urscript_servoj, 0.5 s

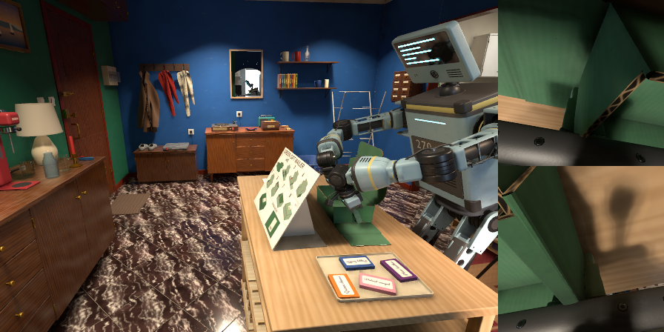R joints 96 23 -100 78 -79 84 58, 448 -118 839, -38 3 -92, -8 -100 0, 10. L joints 95 16 -98 65 -79 92 44, 474 115 838, -43 4 -90, -8 -100 0, 3. Torso joints 464. Base. Camera 1020 1054 1351, -11 -96 -28, -99 11 -1
servoj([1.6768, 0.4016, -1.7502, 1.3697, -1.3780, 1.4695, 1.0158]) # right
rq_move(232) # right
servoj([1.6540, 0.2825, -1.7161, 1.1307, -1.3844, 1.5996, 0.7598]) # left
rq_move(249) # left
set_torso([0.464])
set_base([0.000, 0.000, 0.0000])

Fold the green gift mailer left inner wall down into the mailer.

servoj([1.6415, 0.3797, -1.7510, 1.2968, -1.3449, 1.4826, 0.9631]) # right
rq_move(234) # right
servoj([1.7121, 0.2438, -1.6863, 1.0365, -1.3296, 1.7088, 0.7081]) # left
rq_move(214) # left
set_torso([0.462])
set_base([0.000, 0.000, 0.0003])
